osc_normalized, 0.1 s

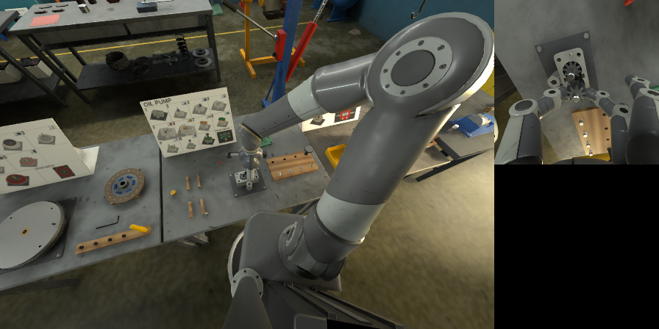R 373 202 98, 0 0 -100, 99 12 0, 29, tips 0 -28 175, 30 94 176, 0 24 178, -30 96 176. Base. Head 8 60. Camera 6 167 791, 50 7 -87, 14 -99 0

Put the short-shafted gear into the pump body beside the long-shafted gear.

[-0.006, 0.001, -0.021, 0.000, 0.000, 0.000, 0.82, 0.000, 0.000, 0.000, 0.000, 0.000, 0.000, 0.000, 0.000, 0.000, 0.000, 0.000, 0.000, 0.000, 0.000, 0.000, 0.000, 0.000]
